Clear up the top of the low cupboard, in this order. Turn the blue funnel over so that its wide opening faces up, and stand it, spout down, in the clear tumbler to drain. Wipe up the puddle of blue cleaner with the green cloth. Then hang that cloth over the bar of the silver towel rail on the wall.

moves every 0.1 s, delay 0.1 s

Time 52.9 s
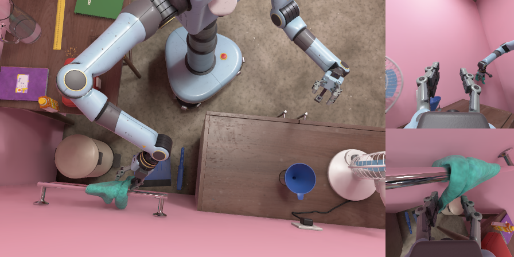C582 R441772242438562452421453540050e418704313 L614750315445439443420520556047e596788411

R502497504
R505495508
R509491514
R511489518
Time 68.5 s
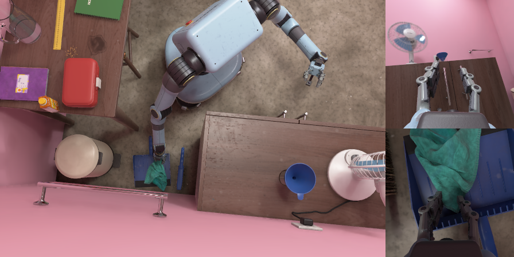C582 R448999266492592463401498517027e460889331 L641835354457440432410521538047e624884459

hold
hold
hold
hold
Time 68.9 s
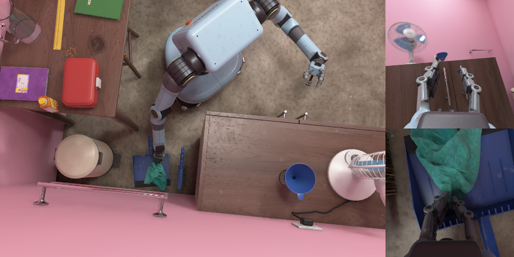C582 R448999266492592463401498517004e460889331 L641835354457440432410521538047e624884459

hold
hold
R500496499
R500491497
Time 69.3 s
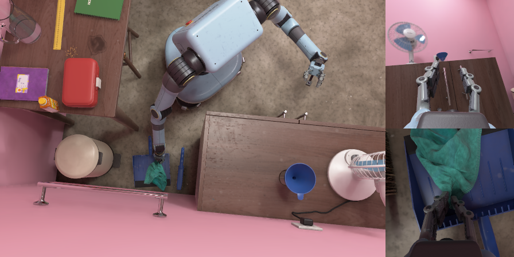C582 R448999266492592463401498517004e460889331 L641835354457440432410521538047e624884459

R500482493
R500476491
R500473490500500503500
R500473490500500506500
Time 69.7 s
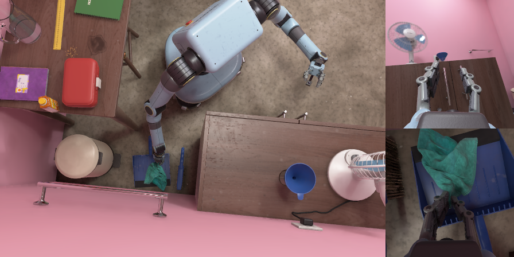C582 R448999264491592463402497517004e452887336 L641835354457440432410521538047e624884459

R499472488499500512500
R496472487498500517500
R496472486498500520500
R496473487498500520500
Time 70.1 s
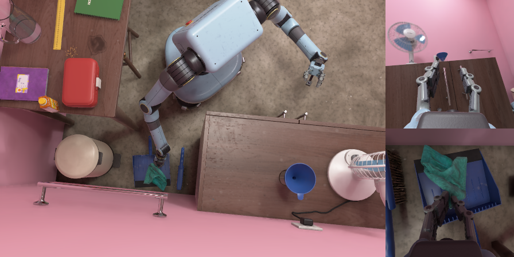C582 R447990259474589462404480518004e446884338 L641835354457440432410521538047e623884459

R497478489498500516500
R497485493499500511500
R498493496499500506500
hold
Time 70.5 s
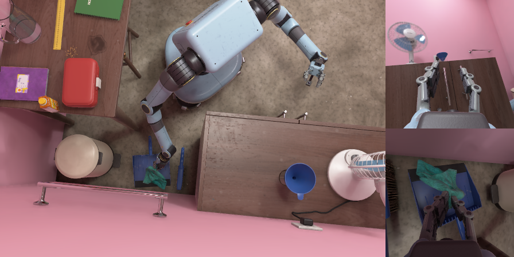C582 R445981255458581460409462518004e448885338 L641835354457440432410520538047e623884459

hold
hold
hold
R501498500 L500497500
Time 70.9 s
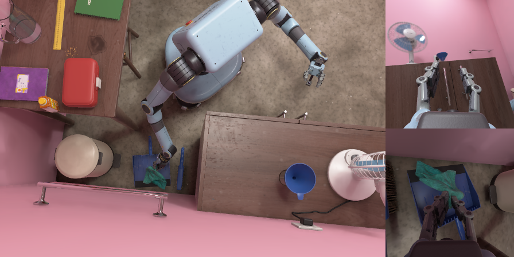C582 R445981255457581459410461519004e448885338 L641835354457440432410521538047e624884459

R501494500e500496500 L500494501e499495499
R501490499e501491500 L499489501e498491499
R501486499e502488500 L499486501e497488498
R501484500e502486501 L500484500e497486497
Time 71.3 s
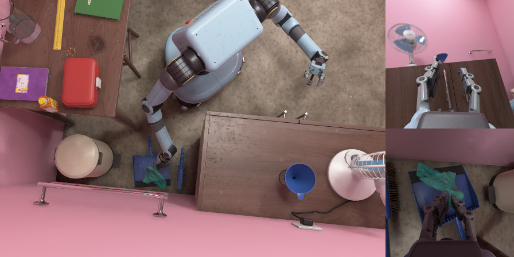C582 R446979255457581459410461519004e448884338 L641832354457440433410521538047e623882459

R500480500e502482501 L500480501499500499500e496483496
R500477499e501479501 L499476501e496480496
R500475499500500500500e499478502 L499474500e497478497
R500473500e497478503 L500473500e498478498
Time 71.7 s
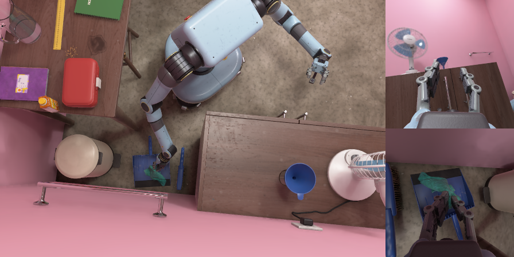C582 R446970254457581459410461519004e448877338 L641823354457439433410522538047e622875458

R500474500e498478502 L500474500e498478498
R500475500e500479502 L500475501e497478498
R500478500500501500500e502479502 L500477501e496479498
R500478500e502479502 L499478501e496479498
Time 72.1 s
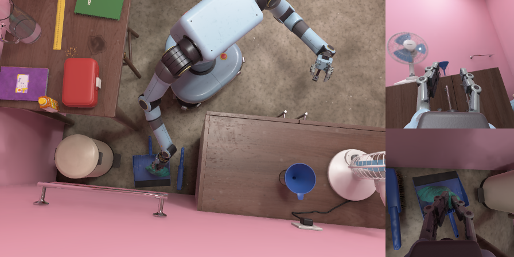C582 R446960254457581459410461519004e448868339 L641812354457439433410522538047e621867457

R500480500e503480501 L499480500e495480497
R500479501e502479502 L500479500e496479497
R500479500e502479501 L501479500e496478497
R500477500e501478502 L500477500e497478498
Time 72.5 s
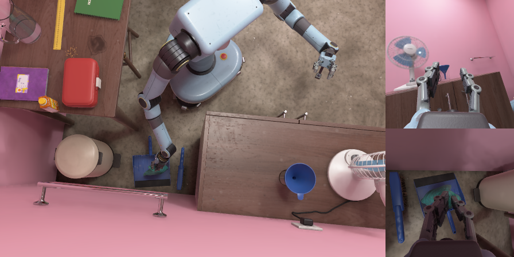C582 R446951254457581459410462519004e449860339 L641804354457439433410522538047e620858456

R500478500e501479501 L499478500e497478498
R500478500e501479501 L499478500e497479498
R500479500e502479501 L500479501e497479498
R500479500e502479501 L500479500e497478498
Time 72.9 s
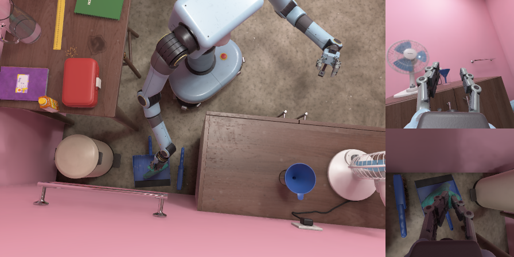C582 R446942254457581459410462519004e449851340 L640795354457439433410522538047e618850455

R500479500e502479501 L500479500e497478498
R500479500e501479501 L500479500e497478498
R500479501e501479501 L500479500e497478499
R499478501e501478501 L500479500e497478498
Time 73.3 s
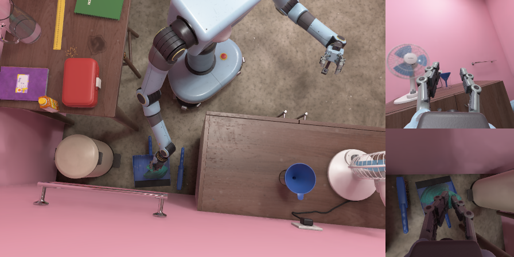C582 R446934254457581459410462519004e450843340 L641787354457440433410522538047e617841454

R500478500e502478501 L500478500e497477498
R500477500e501478501 L500477501e498477499
R500478501e501478501 L500477501e498477499
R499478501e501478501 L500478500e497477499
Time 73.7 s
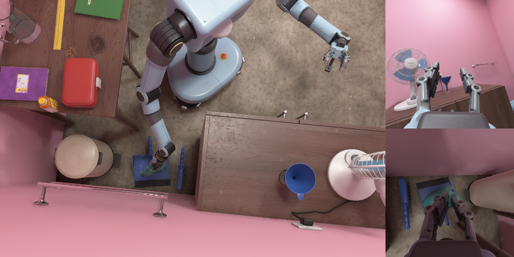C582 R446925254457581459410462519004e450834340 L641778354457439433410522538047e616832453

R499479501e503478500 L500479500e497478498
R500478500e502478500 L500479500e497477499
R500478500e502478500 L500479500e497477499
R500478500e501478500 L499478500e498477499
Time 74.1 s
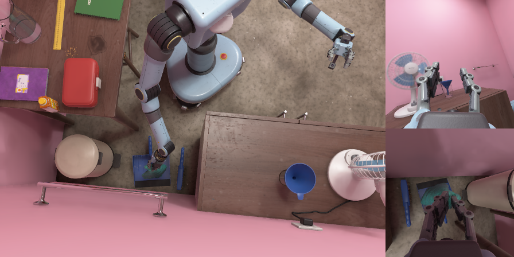C582 R446916254457581459410462519004e451825341 L641769354457439433410522538047e615823452

R499479500e502478500 L500479500e498478499
R499479501e502478500 L500479500e498478499
R500478501e502478500 L500479500e498477499
R500477501e501477501 L500477500e498477500
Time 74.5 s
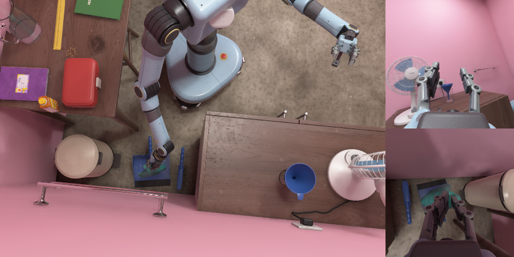C582 R446908255457581460410462519004e452816341 L641761354457439433410522538047e614814451

R499478500e502477500 L500478500e498477500
R499479500e502477499 L500479500e498477500
R500478500e502478500 L500479500501500501500e498477500
R500477501e501478500 L500478500e498477500
